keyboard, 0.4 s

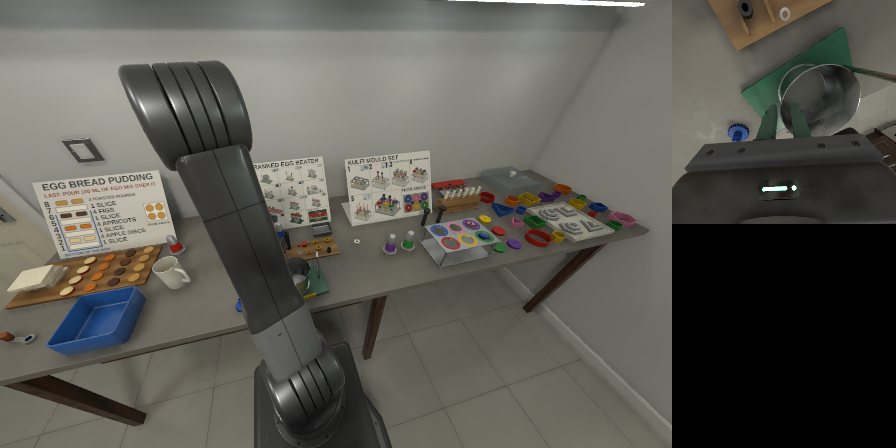R -195 590 468, 15 99 -2, 99 -15 -8, 19. Base. Camera 685, 0 65 76, 100 0 0

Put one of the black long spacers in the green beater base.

> a4 r49 w21 q3 j1 z15
